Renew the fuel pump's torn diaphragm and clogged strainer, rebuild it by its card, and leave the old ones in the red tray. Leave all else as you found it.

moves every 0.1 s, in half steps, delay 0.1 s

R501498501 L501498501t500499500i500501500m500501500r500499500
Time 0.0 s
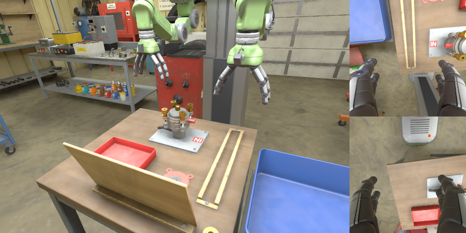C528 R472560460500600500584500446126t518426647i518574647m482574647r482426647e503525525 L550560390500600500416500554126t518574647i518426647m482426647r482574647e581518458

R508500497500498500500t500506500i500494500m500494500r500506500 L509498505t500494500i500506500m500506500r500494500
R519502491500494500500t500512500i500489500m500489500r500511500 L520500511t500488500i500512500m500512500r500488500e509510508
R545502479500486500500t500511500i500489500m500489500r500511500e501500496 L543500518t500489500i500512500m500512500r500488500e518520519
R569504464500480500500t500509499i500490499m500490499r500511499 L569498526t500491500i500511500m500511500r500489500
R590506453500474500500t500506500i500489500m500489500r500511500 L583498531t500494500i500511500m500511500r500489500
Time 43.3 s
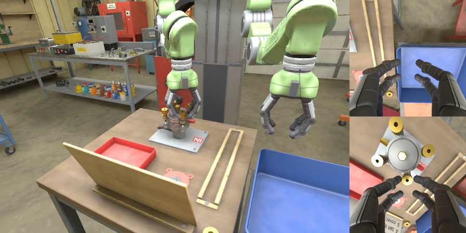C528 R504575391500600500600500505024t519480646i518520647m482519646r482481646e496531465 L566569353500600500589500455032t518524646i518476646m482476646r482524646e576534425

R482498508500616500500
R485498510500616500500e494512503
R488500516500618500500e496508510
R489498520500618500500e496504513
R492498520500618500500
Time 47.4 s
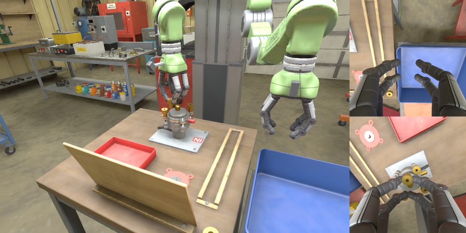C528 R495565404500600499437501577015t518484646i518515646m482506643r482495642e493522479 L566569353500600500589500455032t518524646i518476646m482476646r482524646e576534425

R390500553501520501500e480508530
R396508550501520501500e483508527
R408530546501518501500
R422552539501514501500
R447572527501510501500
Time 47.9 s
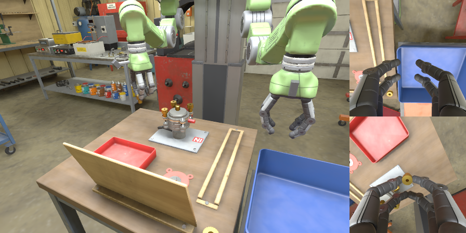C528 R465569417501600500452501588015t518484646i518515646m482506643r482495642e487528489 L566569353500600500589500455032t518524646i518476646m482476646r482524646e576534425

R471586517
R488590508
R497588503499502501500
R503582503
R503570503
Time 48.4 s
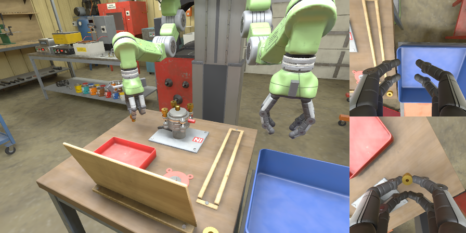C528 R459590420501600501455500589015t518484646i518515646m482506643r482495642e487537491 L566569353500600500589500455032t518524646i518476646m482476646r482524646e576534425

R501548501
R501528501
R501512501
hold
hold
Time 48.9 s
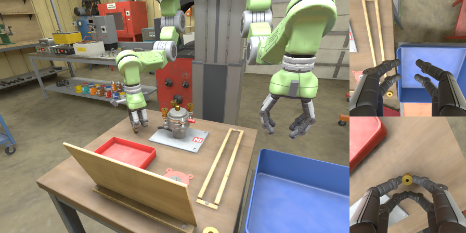C528 R459602420500600500455500590015t518484646i518515646m482506643r482495642e488542492 L566569353500600500589500455032t518524646i518476646m482476646r482524646e576534425

Rt500513495i500482492m500491495r500510495
Rt500504499i500494498m500497499r500503499
Rt500499500i500501500m500501500r500499500
Rt500499500i500501500m500501500r500499500
Rt500498500i500501500m500502500r500498500
R500498503t500498500i500502500m500502500r500498500
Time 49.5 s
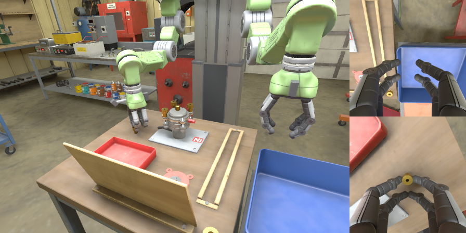C528 R459602420500600500456500590019t518482647i518518646m482507643r482493643e488542492 L566569353500600500589500455032t518524646i518476646m482476646r482524646e576534425

R500484503t500494500i500505500m500508501r500492501
R499468501t500494500i500506500m500512502r500488502
R501446501t500496500m500512503r500488503
R506430503t500499500m500509502r500491502
R514420500500502500500m500506502r500494502
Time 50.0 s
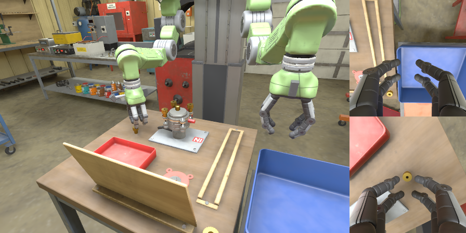C528 R459595420500600500456500590031t518476647i518523647m482518645r482482645e488540492 L566569353500600500589500455032t518524646i518476646m482476646r482524646e576534425

R523418496500506500500
R537418493501510499500
R555424491501516499500r500499500
R580438487501522499500
R600454484501526499500
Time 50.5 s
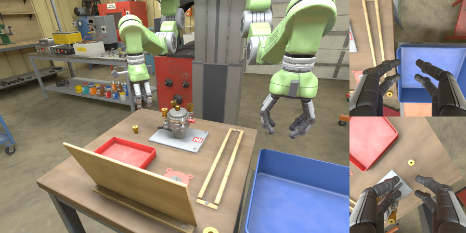C528 R470572418500600499465501594032t518476647i518524647m482523647r482476647e489530490 L566569353500600500589500455032t518524646i518476646m482476646r482524646e576534425

R614472480501530499500
R621482479500534500500e518490481
R622486480500534500500e522486477
R620490480500532497500e524490471
R601504482500528497500e523498472
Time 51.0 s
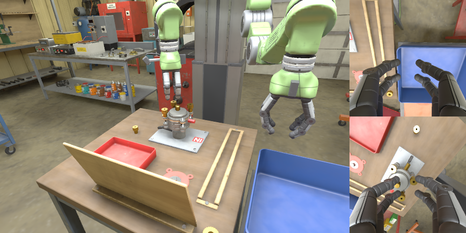C528 R502565413499600500494500600032t518476647i518524647m482523647r482476647e495527485 L566569353500600500589500455032t518524646i518476646m482476646r482524646e576534425

R577520487500522497500e519504480
R545540493500512497500e510514493
R517552499499504499500
R501544501
R497528503
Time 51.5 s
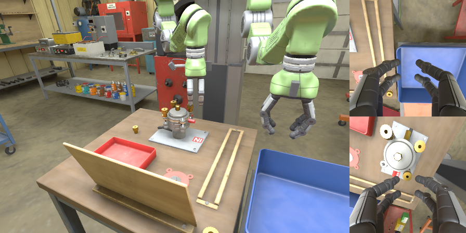C528 R516573410500600501507499600032t518476647i518524647m482524647r482476647e498529482 L566569353500600500589500455032t518524646i518476646m482476646r482524646e576534425

R497512503
hold
R500500503
hold
Rt500503500i500497500m500497500r500503500
Rt500505500i500495500m500495500r500505500
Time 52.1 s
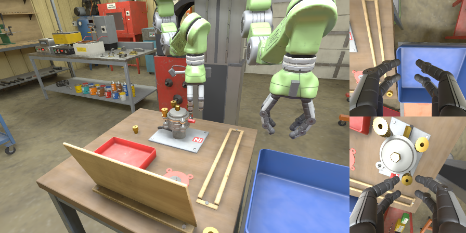C528 R516577410500600500507500600032t518476647i518524647m482524647r482476647e497532483 L566569353500600500589500455032t518524646i518476646m482476646r482524646e576534425

R499500501t500505500m500495500r500505500
R500500500500502500500t500505500i500495500m500495500r500505500
Rt500505500i500495500m500495500r500505500
R500498503500500500500t500502500i500498500m500499500r500502500
R499498504500496500500t500510496i500485494m500485494r500515494
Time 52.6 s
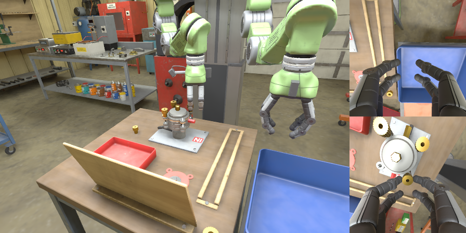C528 R516577410500600500508500600020t518483647i518518647m482517647r482483647e498532483 L566569353500600500589500455032t518524646i518476646m482476646r482524646e576534425

R499500507500484500500t500522489i500468483m500469483r500530483
R499500507500468500500t500529484i500461476m500463476r500537477
R499498510500448500500t500526486i500465479m500475484r500524485
R498498514499432499500t500525487i500465481m500477486r500523487
R495498514499426499500t500524488i500467482m500478487r500521488
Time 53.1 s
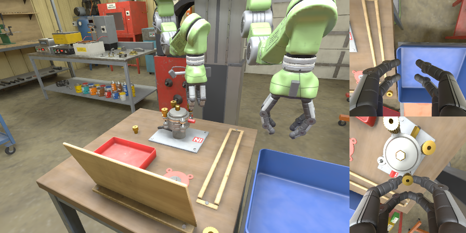C528 R516577411500600500484500599015t519485646i518516646m482505642r482495641e497531484 L566569353500600500589500455032t518524646i518476646m482476646r482524646e576534425

R493498513500424500500t499523489i500468483m500479488r500521489
R492498512500422500500i500469484m500479489r500520489
R492498512500426500500t499522489m500480489r500519489
R493498507499454501500t500521490i500470485m500481489r500518490
Rt500520491i500472486m500482490r500517491
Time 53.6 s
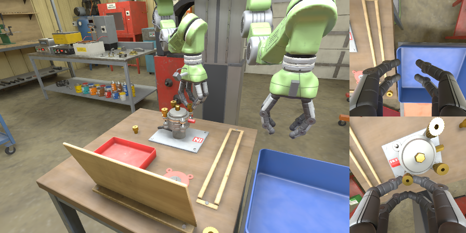C528 R515577414500600500424500565015t518485646i518516646m482505642r482495642e496528488 L566569353500600500589500455032t518524646i518476646m482476646r482524646e576534425

Rt500519492i500473487m500483491r500516492
Rm500484492r500515492
R500498503500500500500t500517493i501476489m500486493r500513493
R497494503500490500500t500516493i501478490m500488494r500511494
R496488504500474500500t500515494i501480492m500490495r500510496
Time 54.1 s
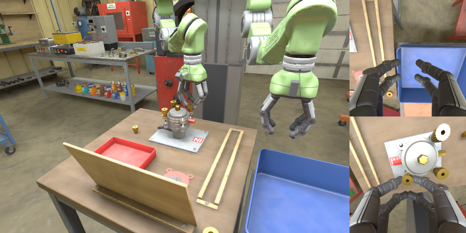C528 R514577414500600500418500557015t518484646i518516646m482505643r482495642e496527488 L566569353500600500589500455032t518524646i518476646m482476646r482524646e576534425

R492488506499440499500t500514494i501481492r500509496e497498503
R486488506499404499500i501482492m500492496r500508496e496500504
R482488505497388500500t500512495i501482493m500493497r500507497e497500503
R482492502499386501500t500511496i501484494m500495498r500505498e497492500
R483490498499386501500t500510496i501485494m500495498r500504498e498494496
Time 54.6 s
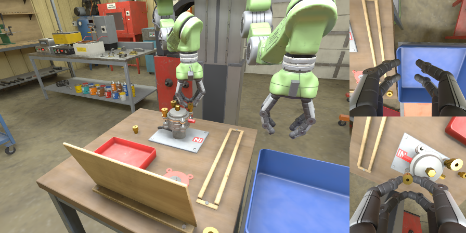C528 R511575415500600500401500487016t518484646i518516647m482506643r482494643e495527489 L566569353500600500589500455032t518524646i518476646m482476646r482524646e576534425

R486490495499392499500t500509497i501486495m500496499r500503499e497488497
R490496496499432499500t500508497i501488495m500498499r500502499e499484499
R497496500499474501500t500507497i501489496m500499499r500501500e500488500
Rt500507497i501491496m500500499r500499500
Rt500506497i501492497m500501500
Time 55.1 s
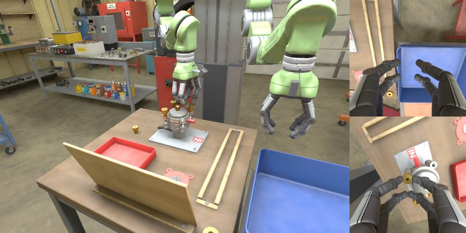C528 R508575414500600500428500431017t518484647i518517647m482507643r482493644e495524489 L566569353500600500589500455032t518524646i518476646m482476646r482524646e576534425

R500502503t500505498i501493497r500499500
R500502503499504499500t500502499i500497499r500501500
R502500504500512500500t500499500i500501500r500501500
R506500508500550500500t500499500m500501500r500499500e501516499
R513500509501592499500t500498500i500502500m500502500r500498500
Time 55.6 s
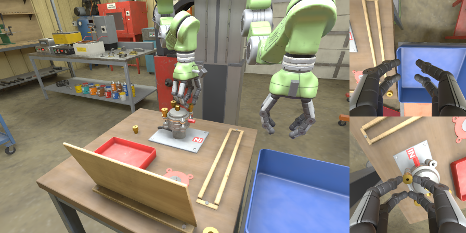C528 R509575414500600500422500438019t518483647i518518647m482508644r482492644e495525489 L566569353500600500589500455032t518524646i518476646m482476646r482524646e576534425

R516500507501612499500t500497500i500502500m500503500r500497500
R519498504500616500500t500496500i500503500m500504500r500496500
R517500502500618500500t500498500m500504500r500496500
R515500498500618500500i500501500m500507502r500493502
R514500494500616500500t500501500i500499500m500507502r500493502
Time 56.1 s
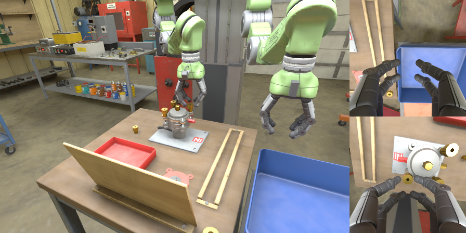C528 R513575415500600500407500538027t518479647i518521647m482512644r482488644e496531488 L566569353500600500589500455032t518524646i518476646m482476646r482524646e576534425

R512500490500616500500m500506502r500494502
R509498487500618500500m500504502r500496502e506508479
R508498486500618500500m500503501r500497501e505498480
R502500486500616500500e504498481
R498498485500616500500e504500481
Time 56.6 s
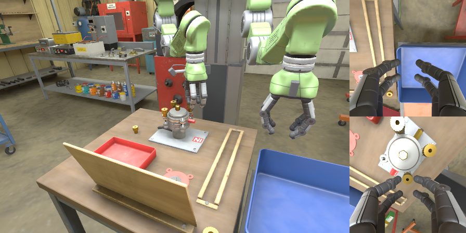C528 R516575410500600500503500600025t518480647i518520647m482520646r482480646e498534482 L566569353500600500589500455032t518524646i518476646m482476646r482524646e576534425

R494498486500616500500e501500484
R490498488499618499500e500504486 Le499498499
R485500489500618500500e497502489
R483498492500616500500
R481498496500616500500e496500496
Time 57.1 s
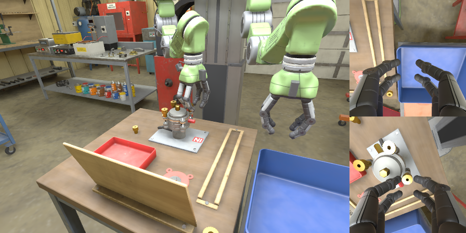C528 R513575406500600500591500542025t518480647i518520647m482520646r482480646e498535478 L566569353500600500589500455032t518524646i518476646m482476646r482524646e576534425

R484498499500612500500e496496499
R489500503500574500500
hold
R500498503500504500500
hold
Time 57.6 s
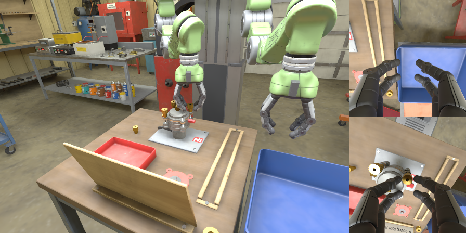C528 R511575406500600500599500489025t518480647i518520647m482520646r482480646e497535479 L566569353500600500589500455032t518524646i518476646m482476646r482524646e576534425

Rt500502500i500497500m500498500r500502500
R499500501500496500500t500505500i500494500m500495500r500505500
R500500503500492500500t500505500
R501498501500488500500t500502500i500499500m500498500r500502500
R503498503500482500500t500506497i500491496m500493497r500507497
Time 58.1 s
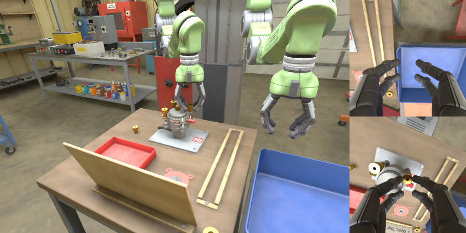C528 R511575406500600500600500492019t518482647i518517647m482516646r482484646e497535478 L566569353500600500589500455032t518524646i518476646m482476646r482524646e576534425

R507498504499448499500t500512494i500482491m500485493r500515493
R514498505499408499500t500517492i500475488m500479490r500522490
R516498509499390501500r500516492
R515498511499386501500t500517493i500476489m500488495
R512498514500386500500
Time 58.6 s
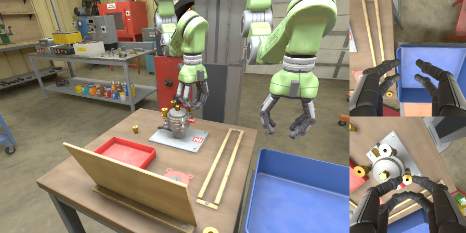C528 R515575407500600500574500568015t519484646i518515646m482506642r482495642e498531480 L566569353500600500589500455032t518524646i518476646m482476646r482524646e576534425

R509498517500386500500
R506498520500384500500
R502498521500384500500
R498498520500384500500
R495498520500384500500
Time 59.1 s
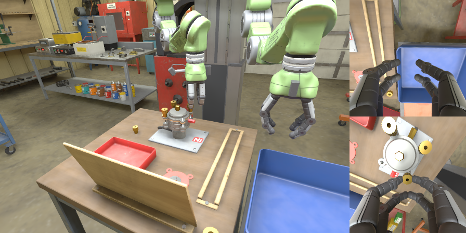C528 R516575412500600500474500597015t519484646i518516646m482506642r482495642e497527485 L566569353500600500589500455032t518524646i518476646m482476646r482524646e576534425

R492498517500386500500e495498514
R488498516500386500500e495508512
R486498512500384500500e495508509
R483498509500384500500e496500507
R482498505500384500500e496498504
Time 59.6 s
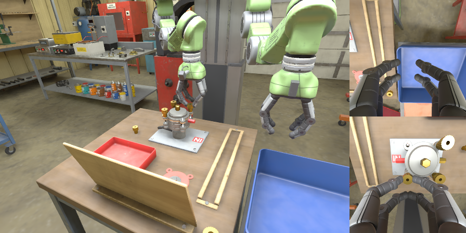C528 R513575415500600500405500532015t519484646i518516646m482506642r482495642e496527488 L566569353500600500589500455032t518524646i518476646m482476646r482524646e576534425

R482500502500384500500e497500500
R483498498500384500500e497496497
R486498495500390500500e497484497
R490498496500428500500e499482499
R497498500500472500500e500490500
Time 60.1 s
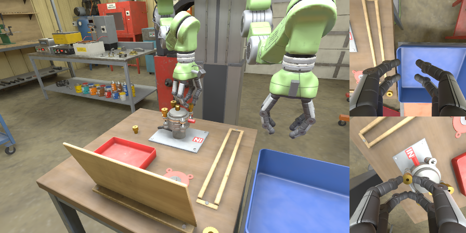C528 R509575414500600500424500436015t518484646i518516646m482506642r482495642e495525489 L566569353500600500589500455032t518524646i518476646m482476646r482524646e576534425

hold
hold
R500500503499504499500t500509496i500486494m500493497r500507497
R502500504500516500500t500501500i500498500m500499500r500501500
R507498507500554500500t500499500i500501500m500501500r500499500e501520499
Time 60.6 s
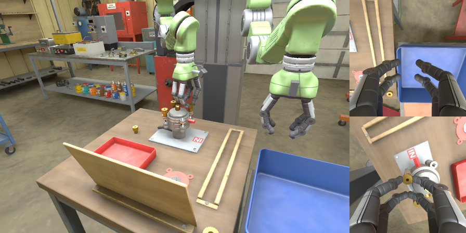C528 R509575414501600500426500433016t518484646i518516646m482506642r482494642e495524489 L566569353500600500589500455032t518524646i518476646m482476646r482524646e576534425

R513498509500594500500t500499500i500501500m500502500r500499500e503526500 Le500500497
R517500508500614500500t500498500i500502500m500502500r500498500
R519498504500618500500t500498500i500502500m500502500r500498500
R518500501500618500500
R517500497500616500500m500504501r500496501
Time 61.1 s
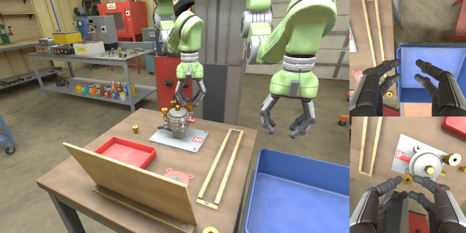C528 R513575415500600500402500519023t518481647i518519647m482509643r482491643e496530488 L566569353500600500589500455032t518524646i518476646m482476646r482524646e576534425

R514498491500616500500m500508502r500493502
R512498490500616500500m500509503r500491503
R509498487500616500500e505508480
R505500486500616500500m500505502r500495502e504500481
R501498484500618500500r500497501e502500483 Le499498499
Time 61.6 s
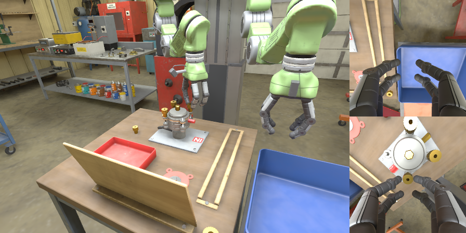C528 R516575412500600500472500596024t518480647i518520647m482518646r482483645e497534484 L566569353500600500589500455032t518524646i518476646m482476646r482524646e576534425

R497498486499618499500e502502483 Le500496500
R492500488499616499500e501502484 Le500496500
R490498488500616500500e500498486
R487500491500618500500e498500487 Le500498500
R486498492500618500500
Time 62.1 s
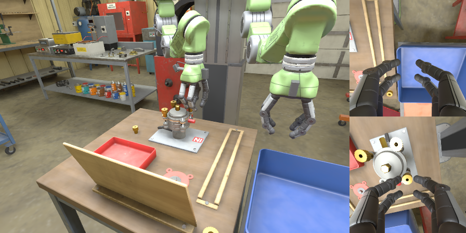C528 R515575407500600500574500567024t518480647i518520647m482520646r482480646e498534480 L566569353500600500589500455032t518524646i518476646m482476646r482524646e576533425

R481498496500616500500m500501500e497502494
R482498499500608500500e496498499
R489500503500568500500e497500500
hold
hold
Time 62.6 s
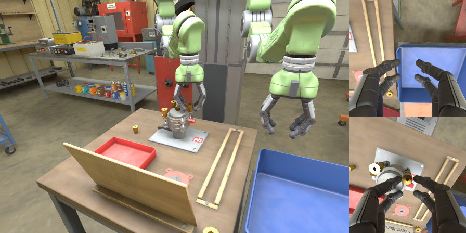C528 R511575406500600500599500488024t518480647i518520647m482520646r482480646e497535478 L566569353500600500589500455032t518524646i518476646m482476646r482524646e576533425

hold
R500500503500496500500t500505500i500494500m500495500r500504501
R501500501500492500500
R501498501500488500500r500504500
R503498503499480499500t500504499i500495498m500496499r500505498
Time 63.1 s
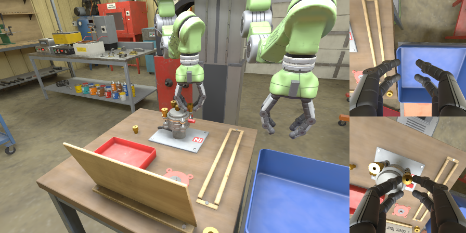C528 R511575406500600500600500493019t518482647i518517647m482517647r482483647e497535478 L566569353500600500589500455032t518524646i518476646m482476646r482524646e576533425

R509500503499444499500t500510496i500485494m500488495r500513495 Le501506496
R514500505500406500500t500516492i500477488m500480490r500520490
R516498509499388501500t500517492i500477489m500482491r500518491
R516498512499386501500t500518492i500476489m500487494r500513494
R513498515500384500500i500475489
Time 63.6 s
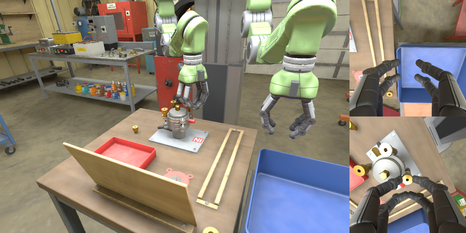C528 R514575407500600500579500561016t519484646i518516646m482506642r482495642e498532480 L566569353500600500589500455032t518524646i518476646m482476646r482524646e576534425

R509498517500384500500m500487494r500513494
R505498518500384500500
R502498521500386500500
R498498520500386500500t500517493i500476489m500489495r500511494
R494498519500386500500e495488517
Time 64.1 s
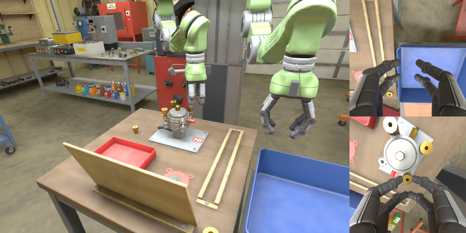C528 R516575412500600500472500596015t519484646i518516646m482506642r482495642e497527485 L566569353500600500589500455032t518524646i518476646m482476646r482524646e576534425

R491498519500384500500t500516494i500477490m500490495r500510495e495496514
R488498516500384500500t500515494i500478491m500490496r500509496e496504513
R486498512500386500500t499514494i500479491m500491496r500508496e495506509
R483498509500386500500t499513495i500481492m500493497r500507497e496502507
R482500505500384500500t500512496i501482493m500495498r500505498e496498504
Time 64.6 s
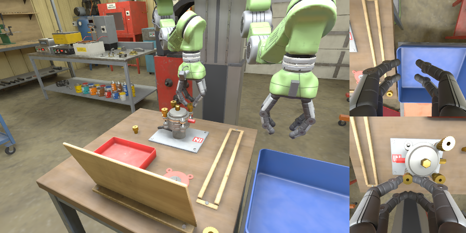C528 R513575415500600500405500530016t518484646i518516647m482506643r482495643e496527488 L566569353500600500589500455032t518524646i518476646m482476646r482524646e576534425

R483500501500384500500t500511496i501484494m500496499r500504499e496498502
R483498498500384500500t500510496i501485494m500497499r500503499e497496497
R486500495500392500500t500509496i501487495m500499499r500501499e497486497
R491500497500434500500t500507497i501489496m500501500r500499500e499482499 Le500500500
R497500500500476500500t500506498i501490497m500502501r500498501
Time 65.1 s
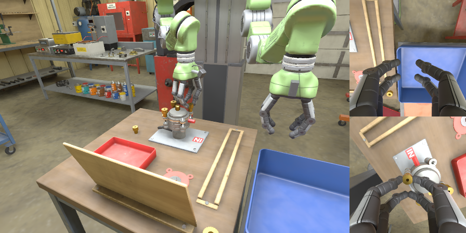C528 R509575414500600500426500433016t518484647i518516647m482507643r482493643e495524489 L566569353500600500589500455032t518524646i518476646m482476646r482524646e576533425

Rt500508497i501488496m500499500r500501500
Rt500510496i501485494m500496498r500505498
Rt500508497i500488496m500496498r500504498
R500500503500504500500t500502499i500496499m500499500r500501500
R502500504500516500500t500499500i500501500m500502501r500498501e500512500
R507500507500554500500t500498500i500502500m500503501r500497501
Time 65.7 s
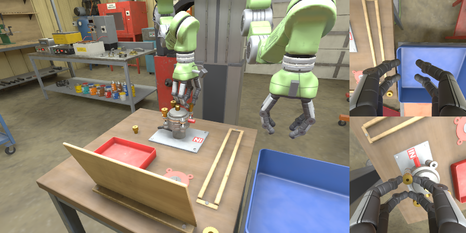C528 R509575414500600500427500432017t518484647i518517647m482507643r482494643e495524489 L566569353500600500589500455032t518524646i518476646m482476646r482524646e576534425

R514498508500594500500t500498500i500502500m500503500r500497500
R517498508500612500500t500498500i500502500m500503500r500496500
R517500505500616500500t500497500i500503500m500504500r500496500
R517498499500618500500t500498500
R517498497500618500500t500499500i500501500m500506501r500494501
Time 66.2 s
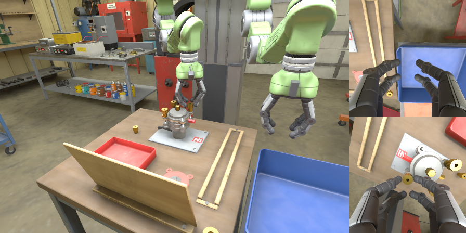C528 R512575415500600500400500508024t518480647i518520647m482511644r482489644e496530488 L566569353500600500589500455032t518524646i518476646m482476646r482524646e576534425

R515500492500616500500m500506502r500493502
R512500490500616500500m500506502
R508498488500618500500r500496502
R505498486500618500500r500497501e504504481
R502498486499616499500t500501500m500502501e504496484
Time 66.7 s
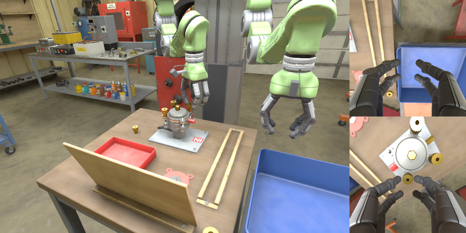C528 R516575412500600500463500593026t518479647i518521647m482519646r482482646e497535484 L566569353500600500589500455032t518524646i518476646m482476646r482524646e576534425

R498500485499616499500e501498484
R494500486500618500500i500499499e502500483
R490498488500618500500e501500484
R485498489500616500500e498500487
R484500493500618500500e497500492
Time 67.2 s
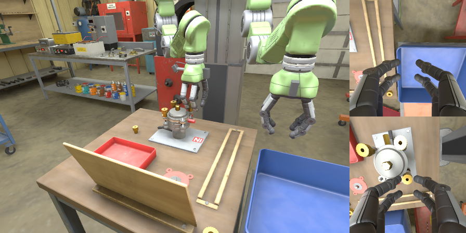C528 R515575407500600500574500567024t518480647i518520646m482520647r482480647e498535479 L566569353500600500589500455032t518524646i518476646m482476646r482524646e576534425

R483498498500618500500e496500496
R483498501500608500500e496500499
R489498500499566499500
R496500502499524499500
R500500503500504500500
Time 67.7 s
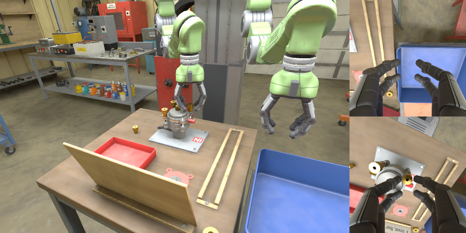C528 R511575406500600500599500489024t518480647i518520646m482520647r482480647e497535479 L566569353500600500589500455032t518524646i518476646m482476646r482524646e576534425

hold
Rt500503500i500498500m500497500r500503500
R500498503500496500500t500505500i500496500m500494500r500505500
R500498503500492500500t500505500r500505500
R500498503500488500500t500500499i500496501r500504500
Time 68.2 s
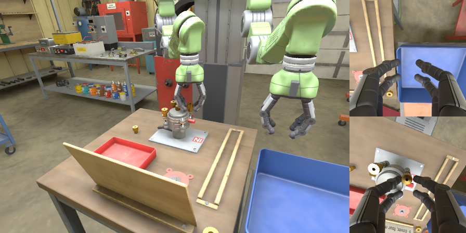C528 R511575406500600500599500489021t518482647i518519646m482518647r482482647e497535478 L566569353500600500589500455032t518524646i518476646m482476646r482524646e576534425

R503498503500480500500t500506497i500494498m500494497r500506497
R510500504500444500500t500512495i500485494m500486494r500514494
R514500505500406500500t500518492i500477488m500479489r500521489
R516498509500388500500i500478489
R515498514499384499500t500518492i500477489m500486493
